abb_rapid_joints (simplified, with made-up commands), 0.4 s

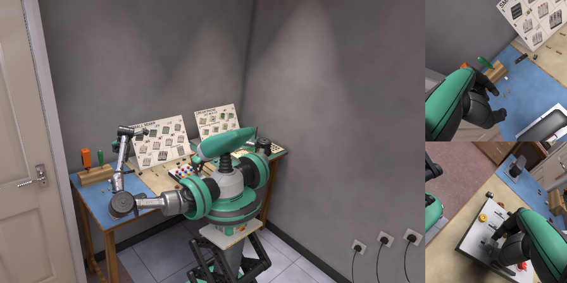R joints 102 65 -89 115 117 -63 -48, 433 -131 59, 3 1 -100, -4 100 1, 3, tips 16 33 125, 16 57 126, 6 45 63, -10 43 56, -22 42 51. L joints 122 76 -70 107 93 -93 22, 472 330 293, 0 0 -100, -99 17 0, 15, tips 15 -26 124, 15 -68 125, 6 -44 74, -9 -40 66, -21 -39 60. Torso joints 192. Base. Camera -739 862 1065, 65 -61 -45, -65 -76 8
T_ROB_R: MoveAbsJ [101.7,64.7,-89.1,115.2,117.2,-63.1,-48.5], v10, fine, tool0;
T_ROB_R: g_MoveTo 3.2;
T_ROB_R: Set_thumb [15.6,32.7,124.7];
T_ROB_R: Set_index [16.1,56.9,126.1];
T_ROB_R: Set_middle [6.1,44.8,63.1];
T_ROB_R: Set_ring [-10.1,43.1,55.8];
T_ROB_R: Set_little [-21.9,41.9,51.0];
T_ROB_L: MoveAbsJ [121.7,76.5,-70.0,107.0,92.9,-92.6,22.2], v10, fine, tool0;
T_ROB_L: g_MoveTo 14.8;
T_ROB_L: Set_thumb [14.8,-26.0,124.3];
T_ROB_L: Set_index [15.2,-68.0,125.1];
T_ROB_L: Set_middle [5.8,-43.5,74.0];
T_ROB_L: Set_ring [-9.4,-39.6,66.4];
T_ROB_L: Set_little [-20.9,-39.0,59.9];
Set_torso [191.5];
Set_base [0.0,0.0,0.0];

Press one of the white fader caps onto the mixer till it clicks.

T_ROB_R: MoveAbsJ [100.9,64.7,-89.4,115.2,116.7,-62.5,-48.9], v20, fine, tool0;
T_ROB_R: g_MoveTo 0.0;
T_ROB_R: Set_thumb [17.6,42.6,121.7];
T_ROB_R: Set_index [17.8,48.2,122.8];
T_ROB_R: Set_middle [6.0,44.8,63.0];
T_ROB_R: Set_ring [-10.2,43.3,55.5];
T_ROB_R: Set_little [-21.5,42.0,51.2];
T_ROB_L: MoveAbsJ [121.7,76.3,-70.0,106.8,92.8,-92.6,22.2], v10, fine, tool0;
T_ROB_L: g_MoveTo 14.2;
T_ROB_L: Set_thumb [15.0,-25.2,124.3];
T_ROB_L: Set_index [15.0,-67.7,125.0];
T_ROB_L: Set_middle [5.7,-43.7,74.2];
T_ROB_L: Set_ring [-9.5,-39.7,66.4];
T_ROB_L: Set_little [-20.7,-38.9,59.9];
Set_base [-0.1,-0.1,0.0];
